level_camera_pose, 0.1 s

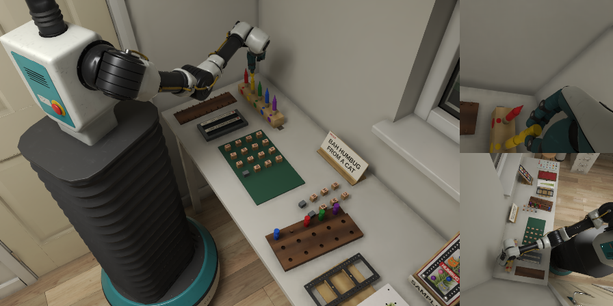R 31 915 1306, -4 100 2, 1 -2 100, 9, tips 15 34 124, 23 58 126, 7 59 125, -10 43 56, -22 41 51. Base. Camera 1850, -5 74 67, 100 7 0
R508729576496600502501498600009t500500500i500500500m500500500r500500500l500500500 B500500500

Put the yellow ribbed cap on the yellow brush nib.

R508732576496600502501498600000t502514495i499491497m500494497l501499501
